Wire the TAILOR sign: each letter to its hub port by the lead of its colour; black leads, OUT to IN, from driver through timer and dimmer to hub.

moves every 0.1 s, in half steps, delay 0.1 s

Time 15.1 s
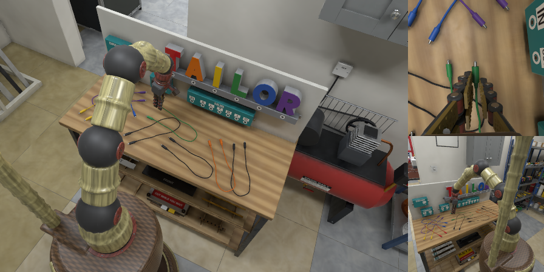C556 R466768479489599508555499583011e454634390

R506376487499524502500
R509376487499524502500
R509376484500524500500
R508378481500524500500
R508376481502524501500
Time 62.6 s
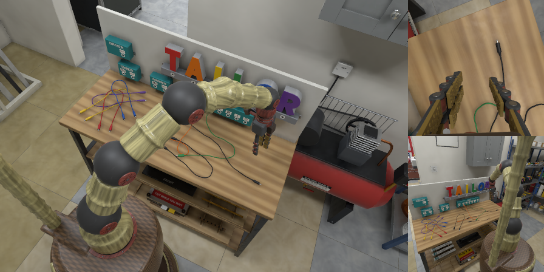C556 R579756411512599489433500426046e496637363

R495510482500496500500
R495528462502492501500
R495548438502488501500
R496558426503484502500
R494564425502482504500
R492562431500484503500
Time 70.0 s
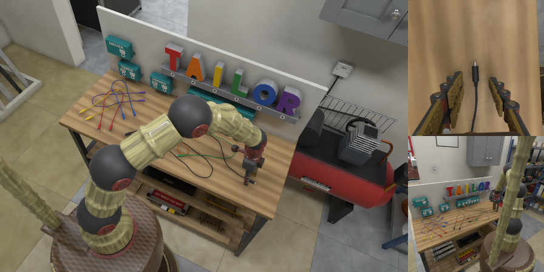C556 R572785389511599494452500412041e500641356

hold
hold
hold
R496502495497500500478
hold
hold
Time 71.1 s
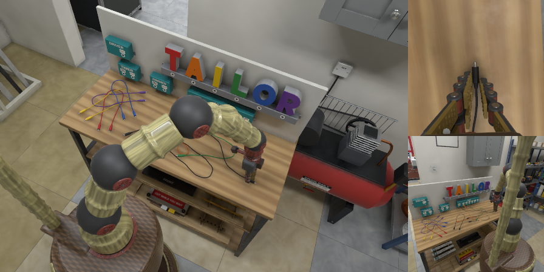C556 R572787390512599494452501412011e501642357

hold
hold
hold
hold
R493474500
R490444503500498500500
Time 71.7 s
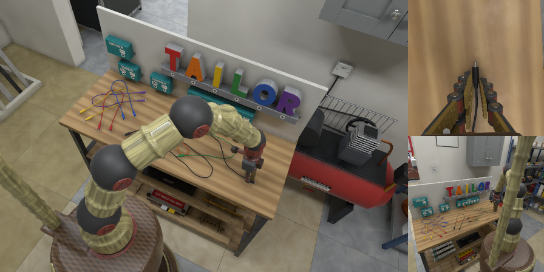C556 R571786389511599493452500412011e500642357

R490408510500490500500
R485390511500480500500
R484380516498472499500
R479380519498470499500
R464390533498468499500
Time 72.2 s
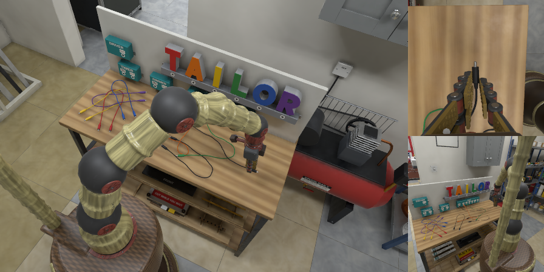C556 R568760393514599496468500405011e487628351

R445408547500468500500
R425438562500468500500
R412468570500468500500
R405492572498468499500
R404502574500468500500
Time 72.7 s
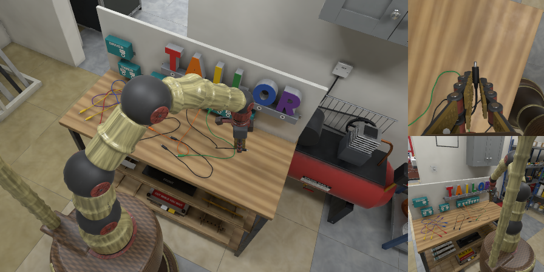C556 R553747406516599499492500400011e475621350

R402506573500468500500
R404504574502468501500
R404504574502468501500
R404504574502468501500
R404504574503468500500
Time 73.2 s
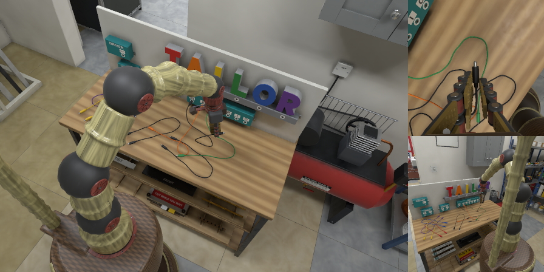C556 R527749427516599503523499403011e464620356

R404504574503466500500
R405506573502468501500
R405506573502468501500
R405504575503468500500
R407504574503468500500
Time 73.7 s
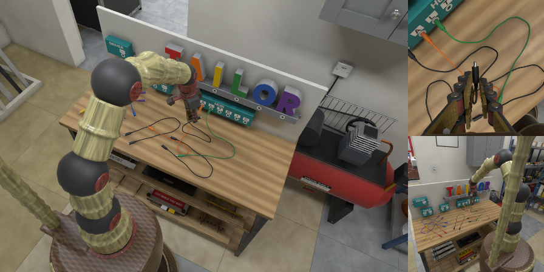C556 R505751444516598507546499411011e458621361

R405506573502468501500
R405506573502468501500
R407504574503468500500
R407504574503466500500
R408506575502466501500
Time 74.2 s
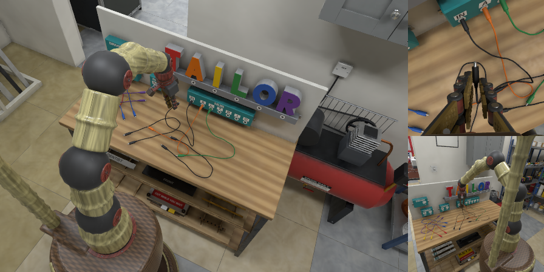C556 R479753465514598512571498430011e449624372

R411512577502468501500
R425528582504468501500
R442548582504468501500
R470566577503470502500
R496574568502474501500
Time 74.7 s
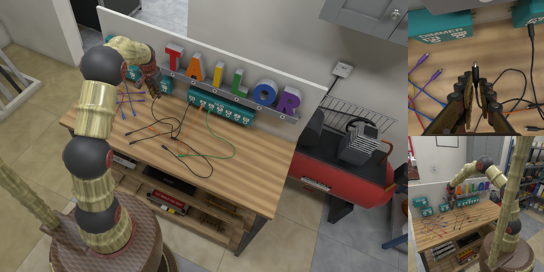C556 R462763485510598516588499452011e445634387

R512568552503482500500
R516552536
R512524518504498501500
R505506503
hold
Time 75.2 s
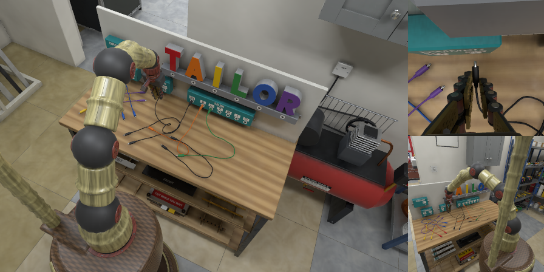C556 R464774494509598518591500459011e447643396

hold
hold
hold
hold
R505494496
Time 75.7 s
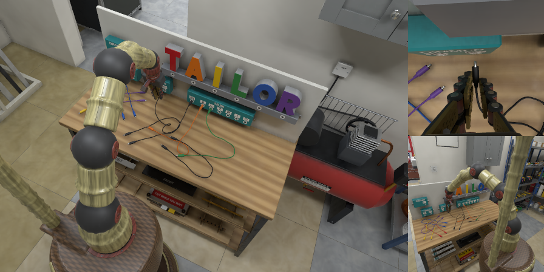C556 R464774494509598518591500459011e447643396

R505494496
hold
hold
hold
R506496509493498503500
R510496517489498505500
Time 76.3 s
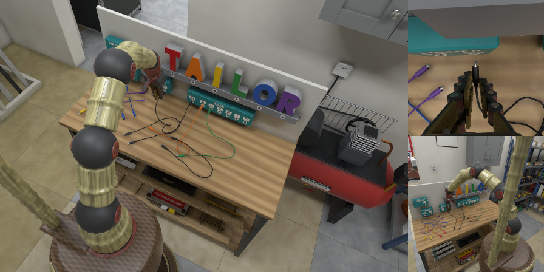C556 R465774494509598519591500459011e447643396

R511496520489498505500
R508498513
R504492505503500500500
R503490502507500497500
R503486502510500497500
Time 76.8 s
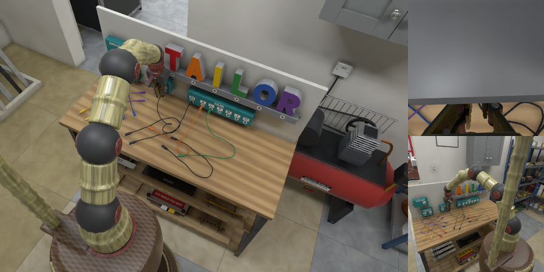C556 R466774497506599512592499460011e449647401

R503482502510500497500
R503482502510502497500
R504486505508502496500
R505494506
R506494509
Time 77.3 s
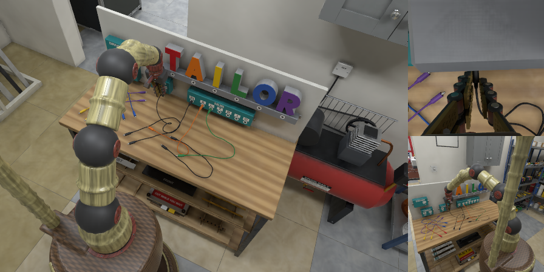C556 R466773497508598517592499460011e448645399

R508494513
R510494517
R509494519
R510494517506500499500
R508494516
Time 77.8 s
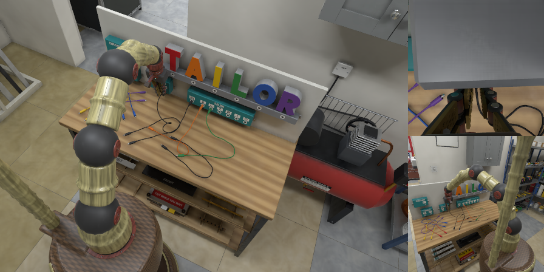C556 R467773499508598517592499460011e449647400

R509494519
R509494519508500496500
R509494521510500497500
hold
hold
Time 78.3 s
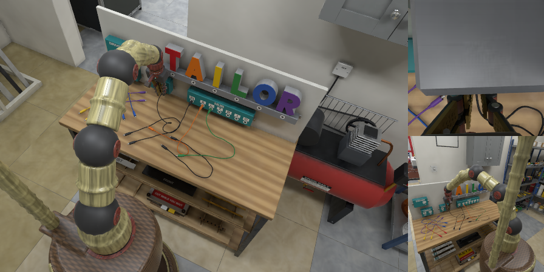C556 R467773499508598517592500460011e449647401

hold
hold
R503492507510500497500
R500492500512500496511
R500492497
hold
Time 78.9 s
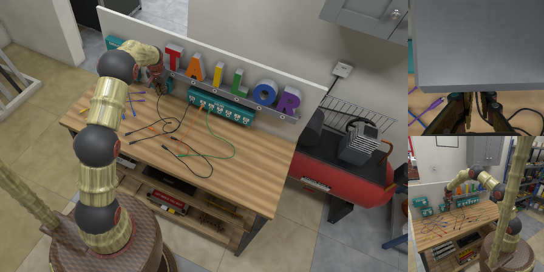C556 R467773499509598520592500460011e449646400

R500492500506502499500
hold
hold
hold
hold
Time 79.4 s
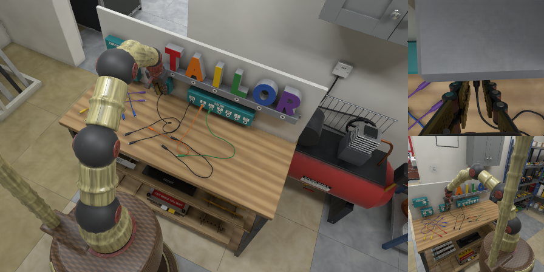C556 R467773500510597523591500459022e448645398

R499492494500500500524
R488476489
R474462484500502500500
R450462484500520500500
R433478487496542502500
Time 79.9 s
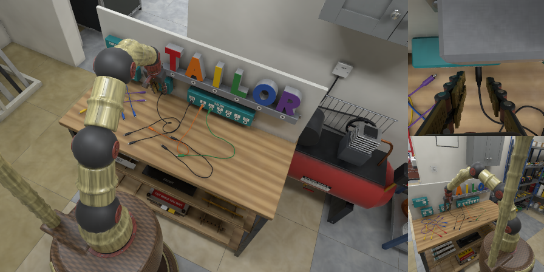C556 R463768498510597523591500458044e445641395

R427496493495560504500
R434506500494568505500
R438514498495572507500
R441516497495572507500
R446522494498568506500
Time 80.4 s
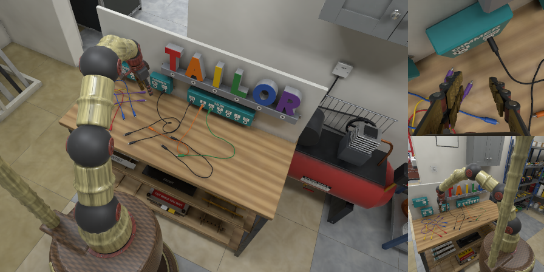C556 R446769497517598511555500417046e435646400

R453526497498564506500
R468534497499548504500
R481536499499532504500
R492524497500516503500
hold
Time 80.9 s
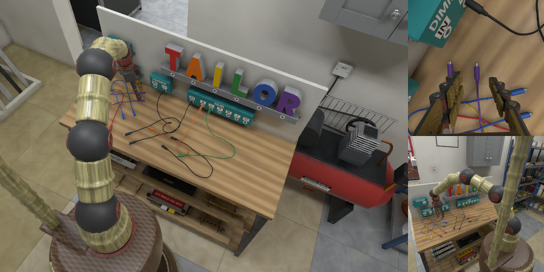C556 R437777497517599502517499402046e432652406

hold
hold
hold
R503514495499496509476
R505530493497494518500
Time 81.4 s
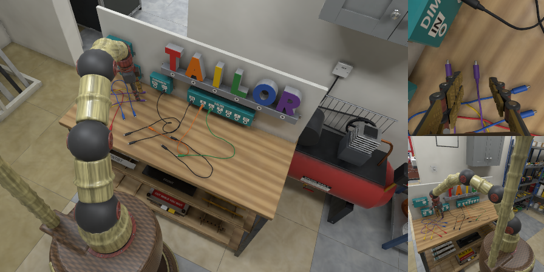C556 R437778497516599502515500401046e432653406

R507538493497494518500
R504532498499496512500
R501520496501498506500
R498510496
R500500497
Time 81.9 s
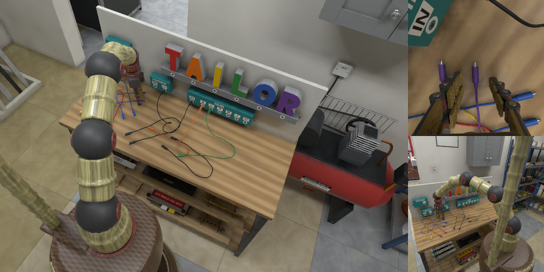C556 R437786497505600501518500402045e435657408

hold
R502496497500500500467
hold
hold
hold
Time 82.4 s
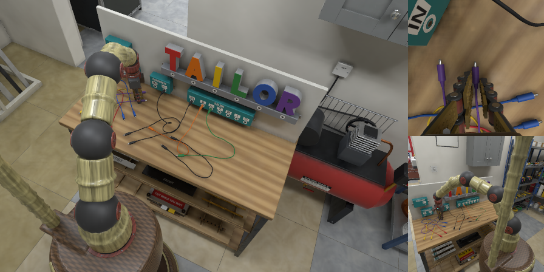C556 R437787496505600501519500402012e435657408

hold
hold
hold
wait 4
R500496497
hold
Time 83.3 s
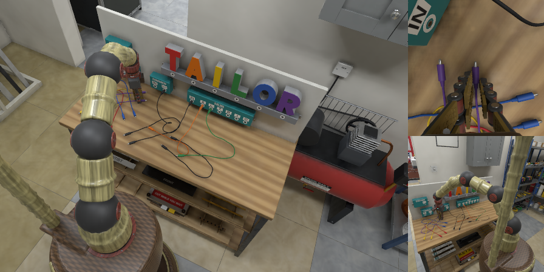C556 R437787496505600501519500402011e435657408

hold
hold
hold
R503468495
R506438495
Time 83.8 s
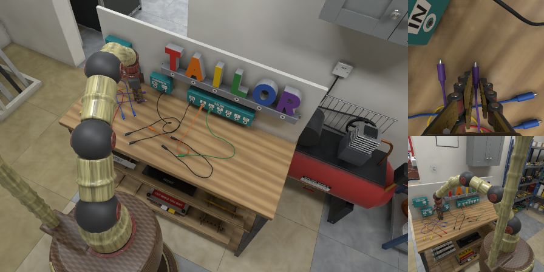C556 R437787496505600501519500402011e435657408

R518406488500498500500
R535398478500494500500
R560408467500492500500
R583430455498490499500
R600456448498488499500
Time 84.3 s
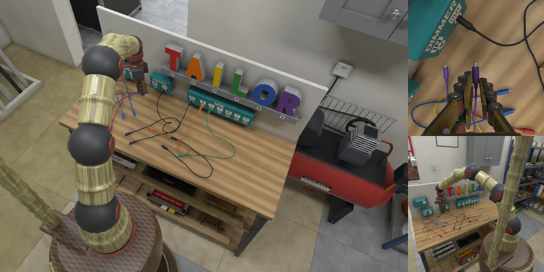C556 R448764490505600502524501403011e441642397

R606468447500488497500
R604470443500488497500
R600464441499488494500
R599456440501486496500
R596450440500486497500
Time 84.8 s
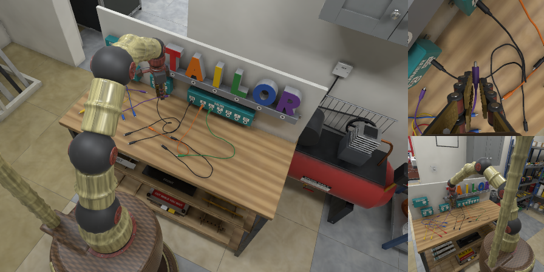C556 R472757478506600503533501406011e449635388

R593442441500488497500
R590438441498488496500
R582430443500488497500
R576420444500488497500
R568410448500488497500
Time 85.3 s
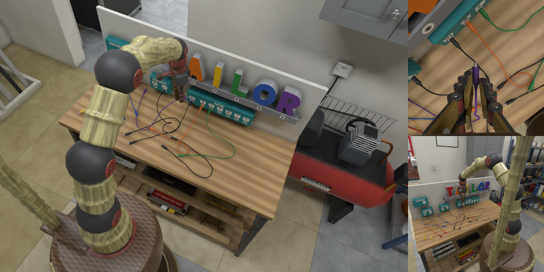C556 R494743464507600505544501410011e456626374

R563404452500488497500
R557400454500488497500
R550396457500488497500
R543390459500488497500
R538386463500488497500
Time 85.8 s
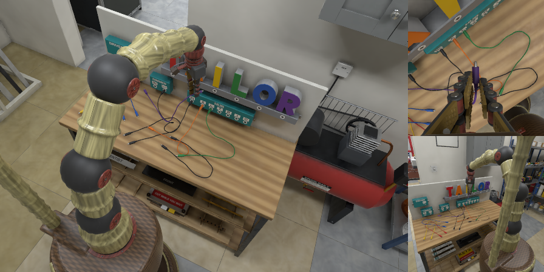C556 R509716452509599507554501416011e457616357

R535386464500488497500
R536386467500488497500
R535388464500488497500
R535386464501488498500
R535386464501486498500
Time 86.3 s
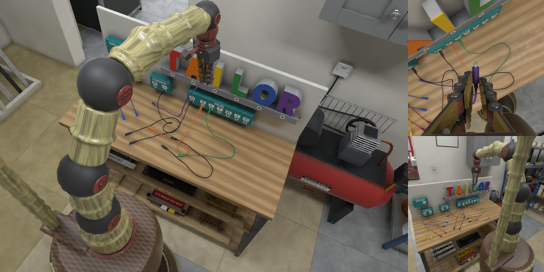C556 R518688443510599508563500422011e455611348

R535386464501486498500
R538390463500488497500
R543394459500488497500
R554402455501488498500
R565412450500488500500
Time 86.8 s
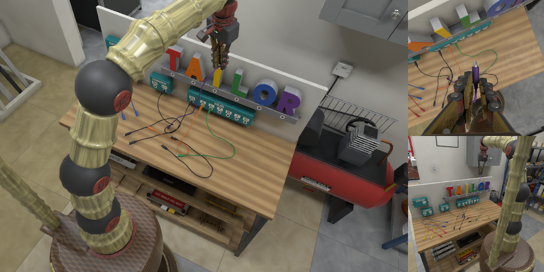C556 R527663435510599510571500430011e456609345

R576426444501488498500
R586440441500488497500
R594456436500488497500
R598470437500488497500
R600484438501488498500
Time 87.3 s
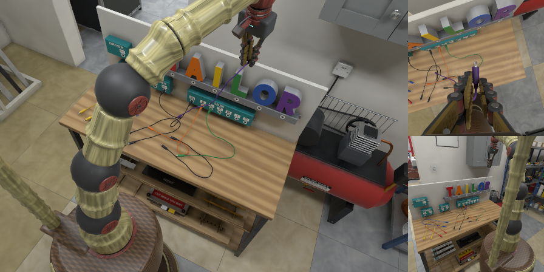C556 R548648421509599512578501438011e465610345

R601492437501488498500
R603498438501488496500
R599506440501488496500
R585534452500488497500
R566562468501488498500
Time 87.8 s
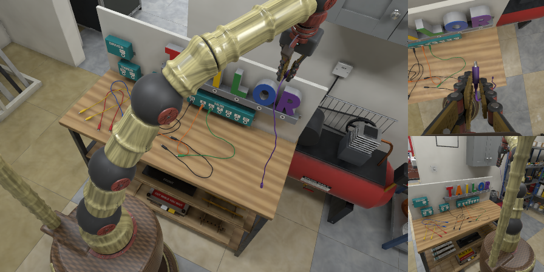C556 R577649404508599515585501448011e485617346

R528588495501488498500
R491600516502488497500
R461604534501488496500
R450600540501490496500
R448600542501492498500
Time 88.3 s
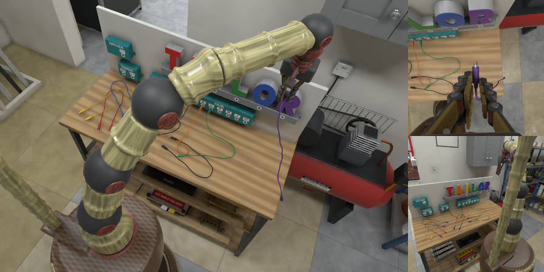C556 R576674408509598517590499457011e480616344

R448600542502494501500
R450600540
R450598540
R448598542
R447596541
